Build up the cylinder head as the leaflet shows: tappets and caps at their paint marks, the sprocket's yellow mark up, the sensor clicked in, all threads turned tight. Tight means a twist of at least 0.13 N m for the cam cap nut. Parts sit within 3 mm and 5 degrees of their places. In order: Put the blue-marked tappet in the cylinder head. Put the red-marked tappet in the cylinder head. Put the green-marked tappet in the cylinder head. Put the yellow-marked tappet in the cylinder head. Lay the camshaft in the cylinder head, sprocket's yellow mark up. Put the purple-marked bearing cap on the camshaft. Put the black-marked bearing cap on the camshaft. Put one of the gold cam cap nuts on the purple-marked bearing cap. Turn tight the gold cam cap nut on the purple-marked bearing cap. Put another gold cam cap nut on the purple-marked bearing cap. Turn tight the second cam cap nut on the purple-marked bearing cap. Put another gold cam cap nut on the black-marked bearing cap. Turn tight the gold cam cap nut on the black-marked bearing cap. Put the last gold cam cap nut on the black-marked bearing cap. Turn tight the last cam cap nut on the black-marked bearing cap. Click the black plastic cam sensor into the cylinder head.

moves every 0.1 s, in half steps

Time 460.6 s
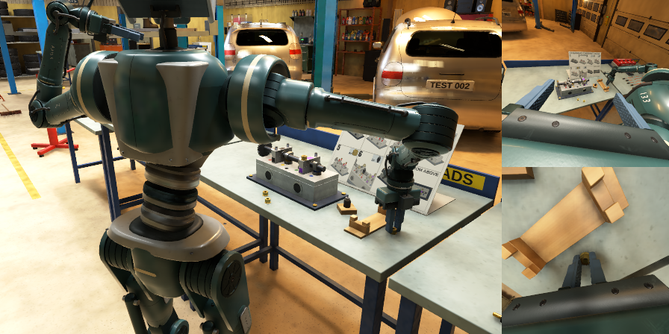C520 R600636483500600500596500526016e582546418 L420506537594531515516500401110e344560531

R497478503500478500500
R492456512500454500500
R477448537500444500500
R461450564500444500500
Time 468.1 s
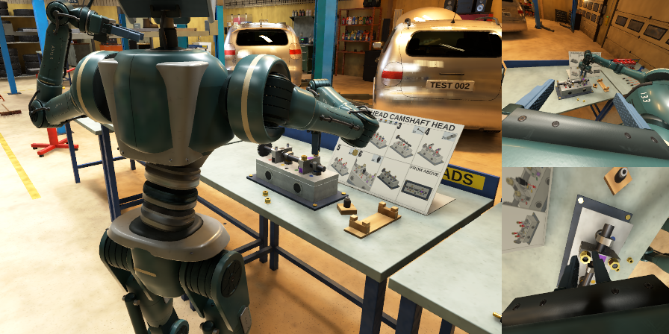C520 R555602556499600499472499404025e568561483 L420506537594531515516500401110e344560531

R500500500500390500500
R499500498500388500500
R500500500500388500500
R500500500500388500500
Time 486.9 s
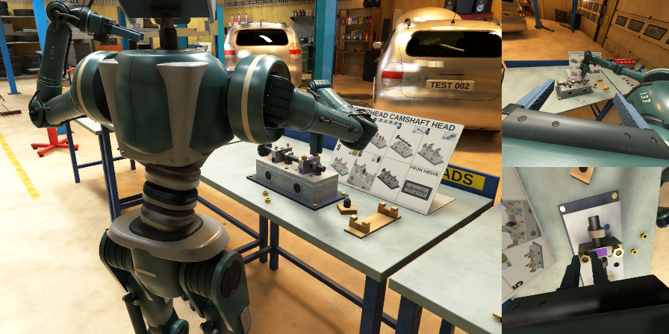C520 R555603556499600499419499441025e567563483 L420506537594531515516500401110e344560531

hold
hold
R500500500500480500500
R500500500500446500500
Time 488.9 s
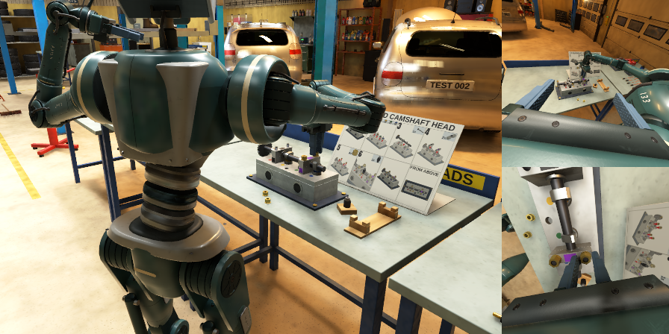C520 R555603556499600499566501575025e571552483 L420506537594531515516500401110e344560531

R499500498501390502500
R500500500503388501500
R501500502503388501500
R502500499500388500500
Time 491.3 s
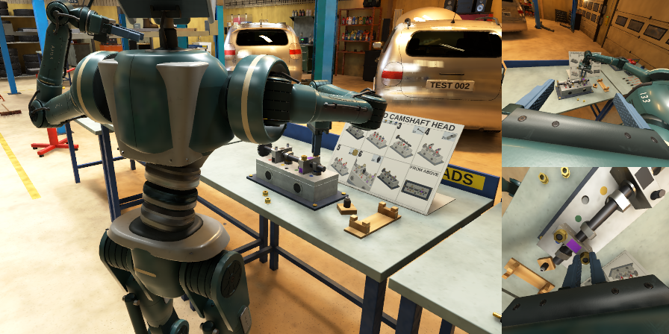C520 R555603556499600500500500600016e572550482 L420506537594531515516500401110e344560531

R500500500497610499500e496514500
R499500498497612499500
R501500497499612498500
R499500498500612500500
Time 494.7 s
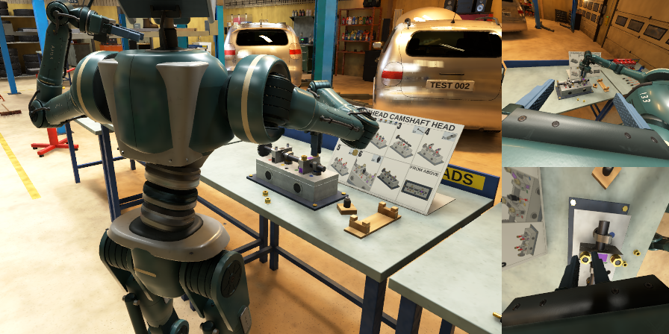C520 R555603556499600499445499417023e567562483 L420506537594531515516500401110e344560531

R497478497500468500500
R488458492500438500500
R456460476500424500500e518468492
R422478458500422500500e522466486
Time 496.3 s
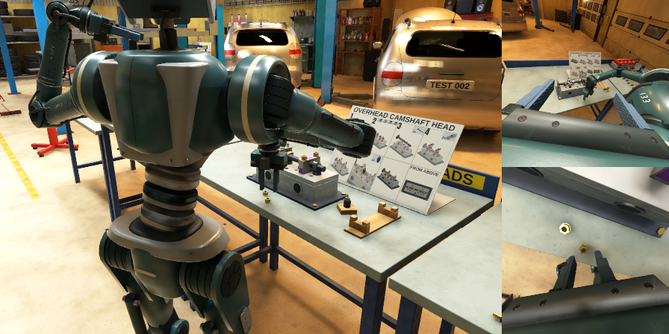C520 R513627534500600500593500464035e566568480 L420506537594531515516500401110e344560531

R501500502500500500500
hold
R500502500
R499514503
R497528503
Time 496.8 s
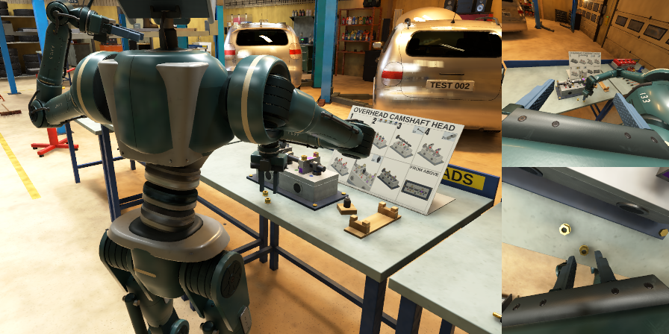C520 R513629534500600500593500464035e566569480 L420506537594531515516500401110e344560531

R497534503501502502500
R497532503
R499528503
R500524500
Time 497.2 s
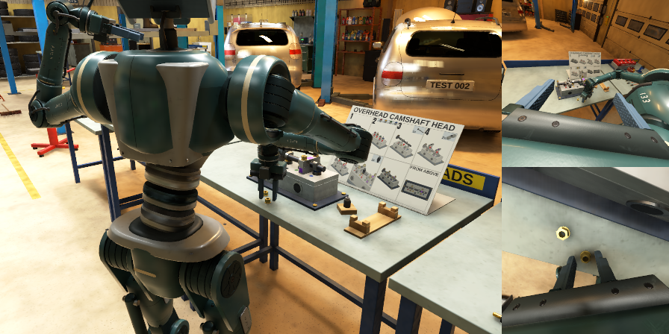C520 R513635535500600500593500463035e564572480 L420506537594531515516500401110e344560531

hold
hold
hold
R500500500500500500472
hold
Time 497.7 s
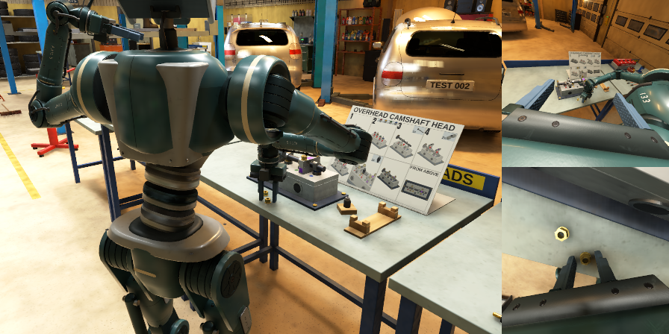C520 R513637535500600500593500463035e564572480 L420506537594531515516500401110e344560531

hold
hold
hold
hold
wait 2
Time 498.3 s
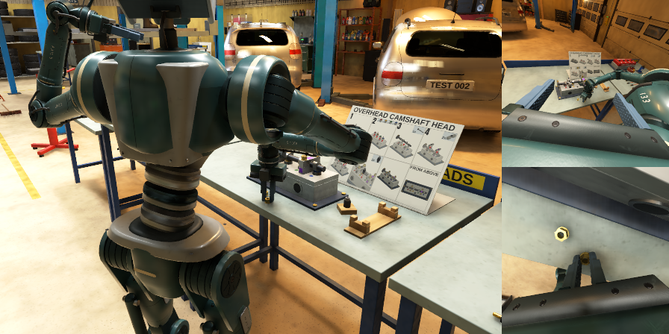C520 R513637535500600500593500463016e564572480 L420506537594531515516500401110e344560531

R500476500500468500500
R500448500500434500500
R500420500500422500500
R500402500500422500500
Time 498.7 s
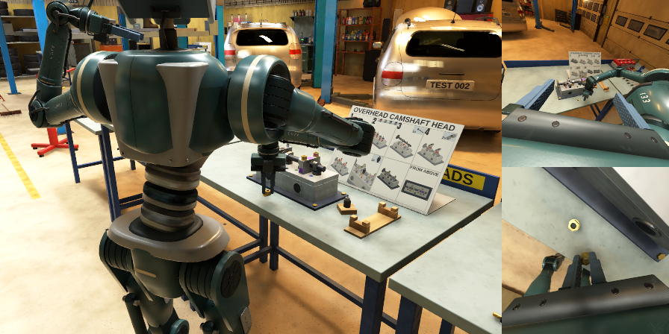C520 R513626535500600500600500501016e566566482 L420506537594531515516500401110e344560531

R502392499500422500500
R502390499500422500500
R501390502500420500500
R502392504499420498500
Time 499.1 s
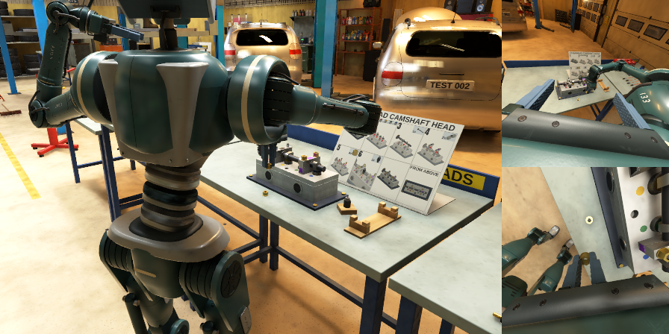C520 R513602535499600501582500557016e570553484 L420506537594531515516500401110e344560531

R502394510499422498500
R505396520500422500500
R512414545498422501500
R518440573498420501500e476444535
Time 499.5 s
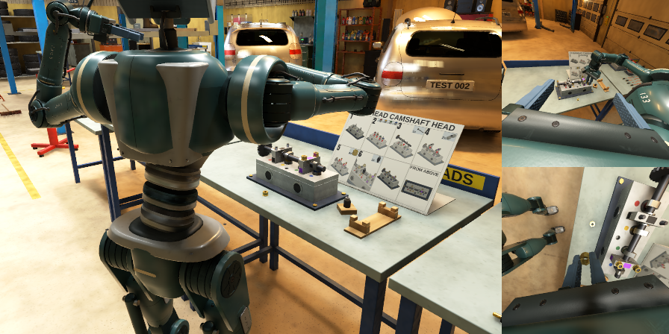C520 R514582538500600501543500590016e568541489 L420506537594531515516500401110e344560531

R521482591500420500500e471454537
R523516599502420499500e463482541
R522544598502422499500
R521560591502422499500
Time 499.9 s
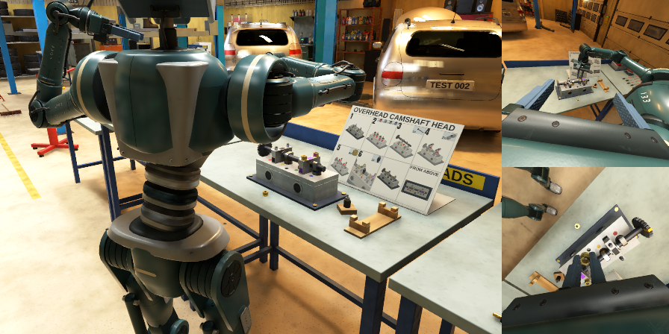C520 R518580557500600499485501599016e560536498 L420506537594531515516500401110e344560531

R521564581504428500500
R518562569503438501500
R511550543502452499500
R505540520502466499500
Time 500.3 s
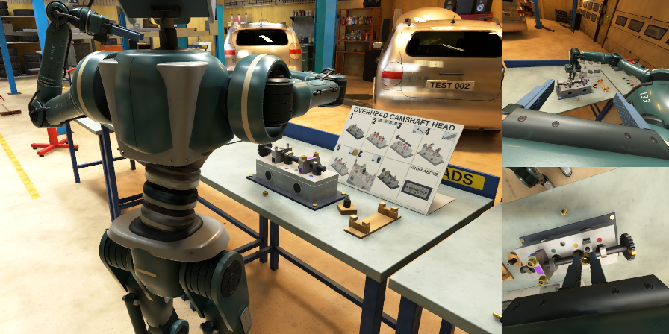C520 R522594574499600499437500578016e551540504 L420506537594531515516500401110e344560531

R502524505502484499500
hold
hold
hold
hold
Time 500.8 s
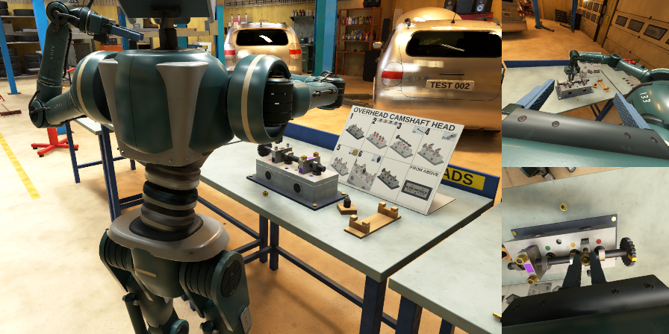C520 R522597575500600500432499573016e551542505 L420506537594531515516500401110e344560531

R500504500
R498510501
R497512499
R497512499
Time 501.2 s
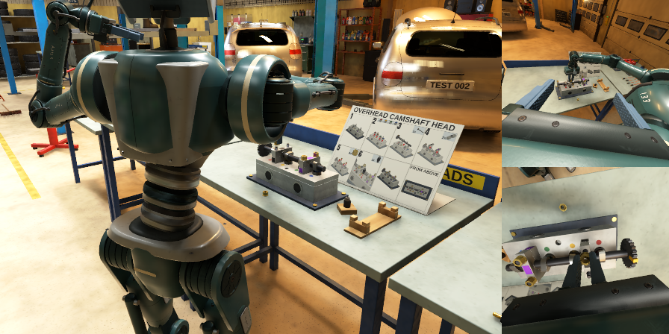C520 R522598575499600500432500573016e551542505 L420506537594531515516500401110e344560531

R498512501498498501500
R498512501
R497510499
R500512500
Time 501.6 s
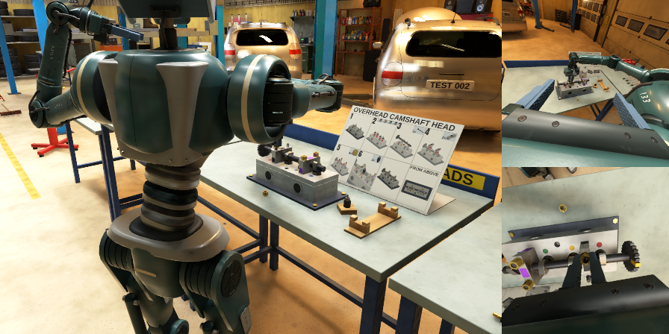C520 R522601575499600499431500573016e550544505 L420506537594531515516500401110e344560531

R502512499
R500512500
R500500500
hold
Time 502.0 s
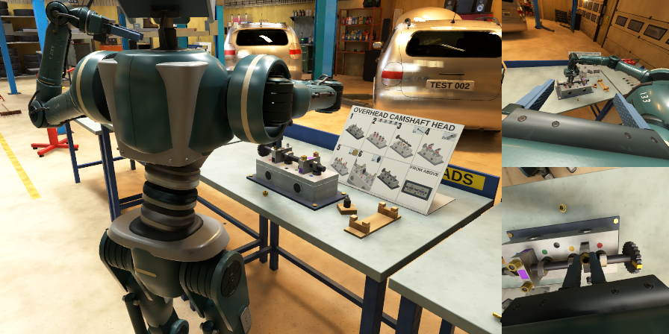C520 R522602574499600499431500573016e550544505 L420506537594531515516500401110e344560531

hold
hold
hold
hold
R501500502500530500500
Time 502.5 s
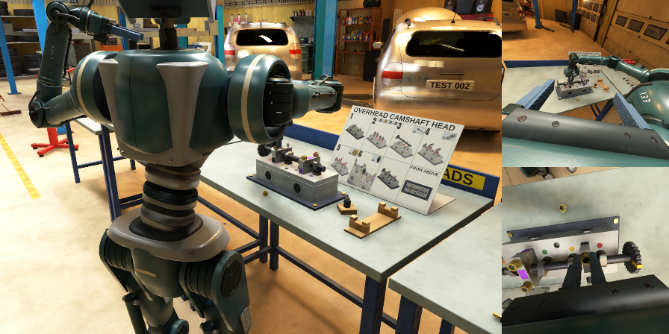C520 R522602574499600499431500573016e550544505 L420506537594531515516500401110e344560531

R501500502499560498500
R500500500499586498500
R500500500500602500500
R500500500499610498500
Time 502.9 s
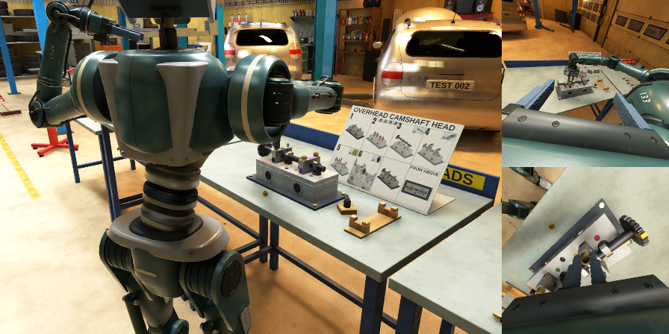C520 R522602575499600499484501599016e550545505 L420506537594531515516500401110e344560531

R500500500499612498500
R500500500499612498500
R500500500499610498500
R500500500499610498500
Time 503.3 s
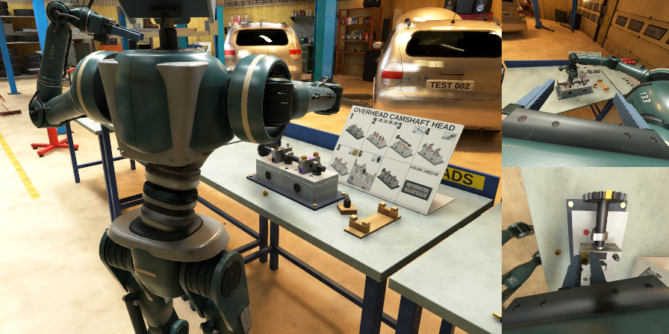C520 R522602575499600499570501572016e550545505 L420506537594531515516500401110e344560531

R500500500500612500500
R499500498500612500500
R499500498499612498500
R499500498499612498500
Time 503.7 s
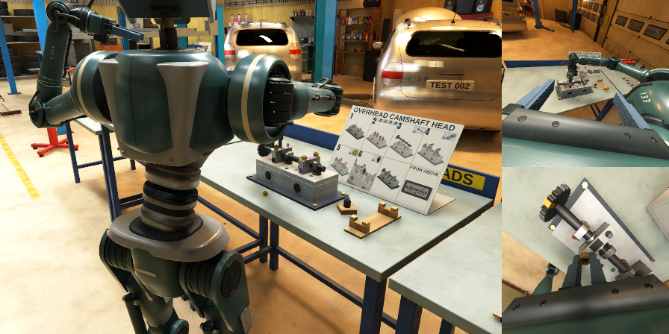C520 R522602575499600499600501496016e550546505 L420506537594531515516500401110e344560531

R499500498499612498500
R499500498499612498500
R497500499499612498500
R497500499500612500500
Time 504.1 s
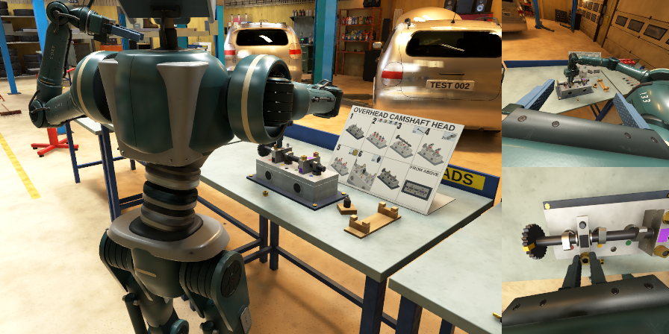C520 R522602575500600499572500431016e550547505 L420506537594531515516500401110e344560531

R497500499500612500500
R497500499500610500500e497514499
R497500499500610500500
R498498501500612500500
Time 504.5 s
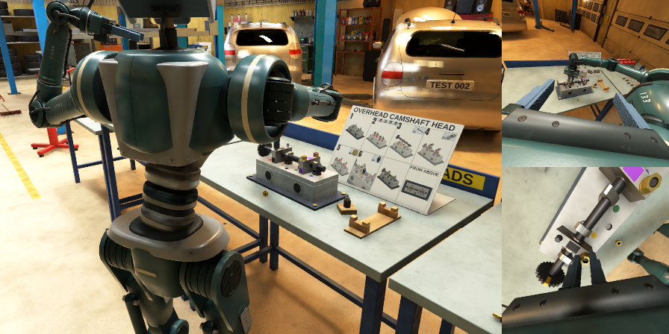C520 R522602574499600499487499401016e549550504 L420506537594531515516500401110e344560531

R496498502500608500500
R496498502500594500500
R496498502500574500510
R496498502500542500509
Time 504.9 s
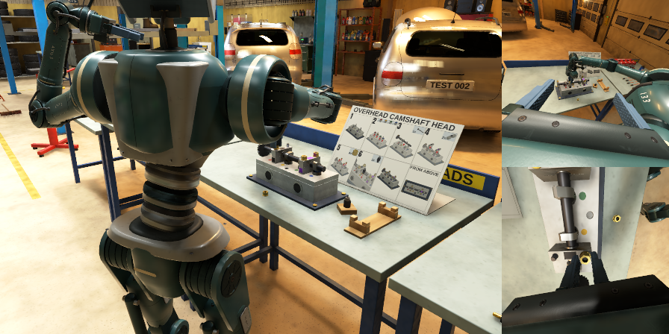C520 R522602575499600499431499428025e549551504 L420506537594531515516500401110e344560531

hold
R502502499500502500500
R502502499500494500500
R500500500500464500500
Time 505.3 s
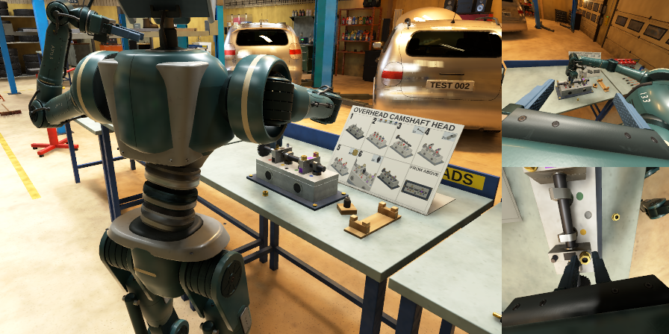C520 R522602574499600499430499428025e549551504 L420506537594531515516500401110e344560531

R501498502500430500500
R500500500500406500500
R500500500500394500500
R502500499500390500500
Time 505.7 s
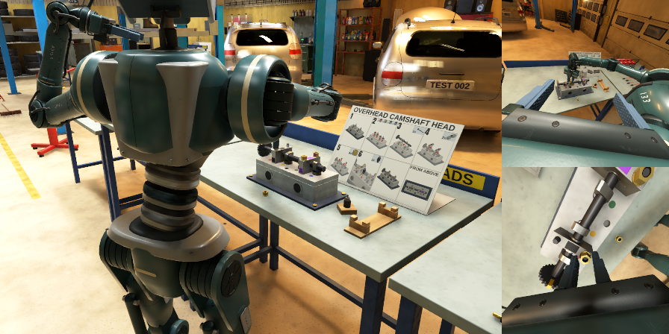C520 R522602575500600499497499400025e549550505 L420506537594531515516500401110e344560531

R500500500500388500500
R500500500500388500500
R500500500501388502500
R500500500501388502500
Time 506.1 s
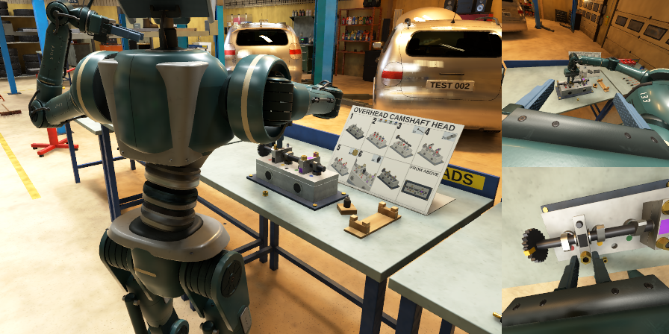C520 R522602575499600499572500431025e550548505 L420506537594531515516500401110e344560531

R500500500500388500500
R500498500500390500500
R500498500500390500500
R500500500500388500500
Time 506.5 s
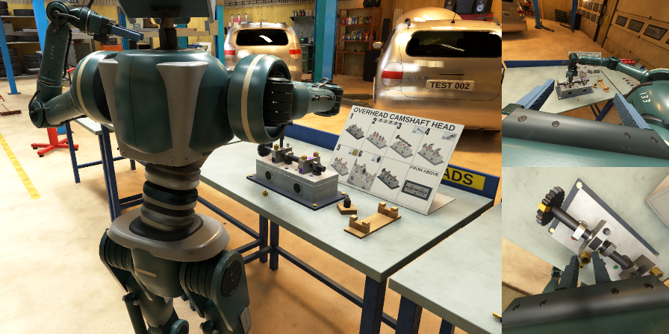C520 R522602575500600499600500497025e550546505 L420506537594531515516500401110e344560531

R500502500500388500500
R500500500501388502500
R500500500498388501500
R500500500500388500500
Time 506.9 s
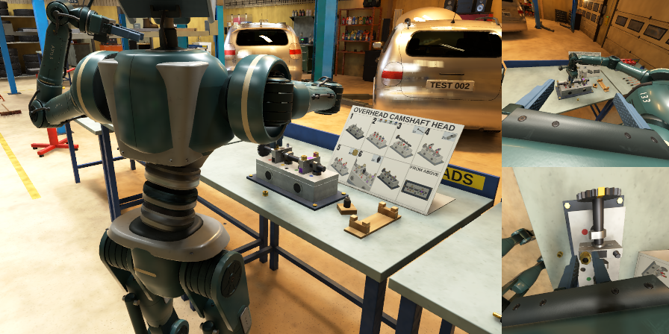C520 R522602575500600499562501579025e550545505 L420506537594531515516500401110e344560531

R500500500501390502500
R502498499501390502500
R500500500500388500500
R500500500500388500500
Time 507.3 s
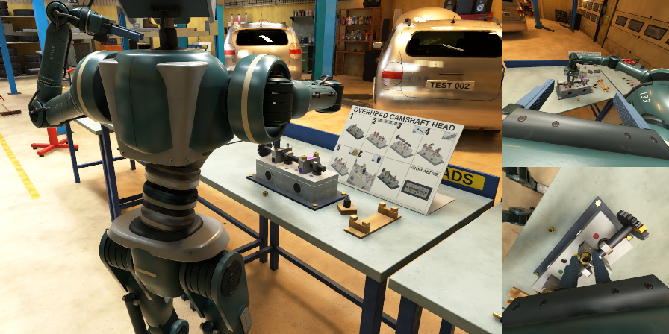C520 R522602575500600499483501599025e550544505 L420506537594531515516500401110e344560531

R500500500500388500500
R500500500500390500500
R500500500500390500500
R500500500500398500500
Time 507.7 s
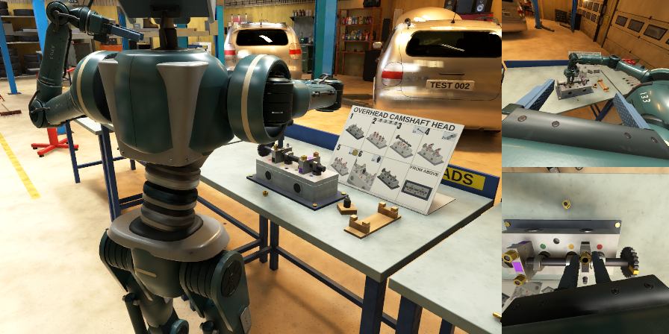C520 R522602575500600500416500555025e550543505 L420506537594531515516500401110e344560531

R500500500498414501500
R500500500498448501500
hold
hold
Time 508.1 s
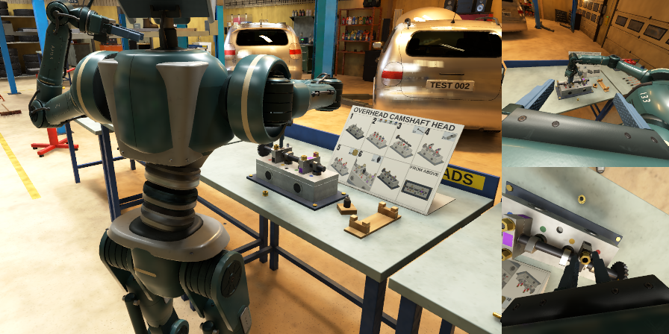C520 R522602575500600499403500526025e550543505 L420506537594531515516500401110e344560531

hold
R500500500500500500484
hold
hold
hold
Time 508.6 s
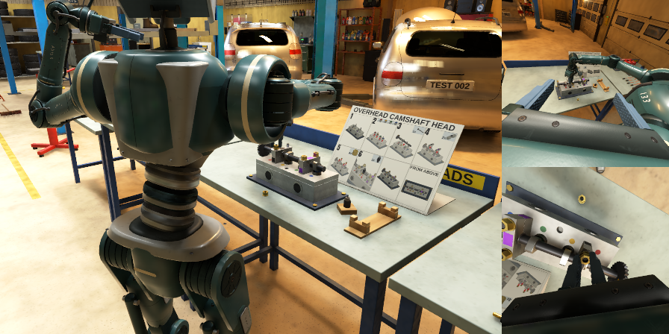C520 R522602575500600499403500526016e550543505 L420506537594531515516500401110e344560531

R500500500500520500500
R500500500500554500500
R500500500500584500500
R500500500502602499500
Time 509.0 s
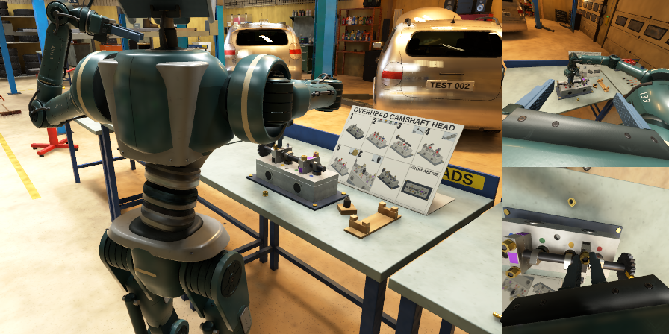C520 R522602575499600499419500558016e550543505 L420506537594531515516500401110e344560531

R500500500501608497500
R500500500499610498500
R500500500500612500500
R500500500500612500500
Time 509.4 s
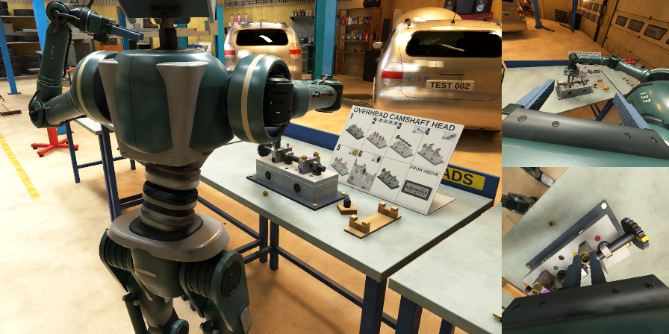C520 R522602575500600499487501599016e550544505 L420506537594531515516500401110e344560531

R500500500500612500500
R500500500500612500500e498512501
R500500500499612498500
R500500500499612498500
